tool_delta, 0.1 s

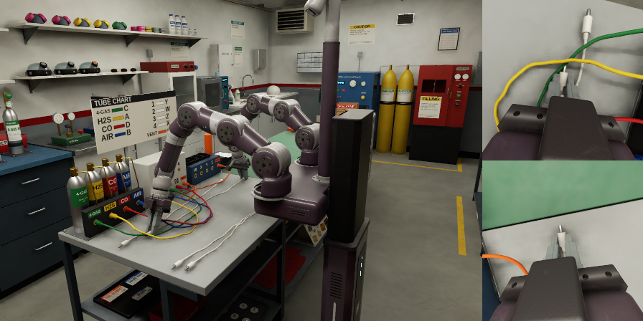R 5 606 1774, 21 91 36, 86 1 -51, 15. L -348 606 1174, -20 91 -37, -86 1 50, 14. Base. Camera 623, -1 28 96, 100 2 0

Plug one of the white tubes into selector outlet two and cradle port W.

R502500489500500499485 L491499484499500501486 B500500500
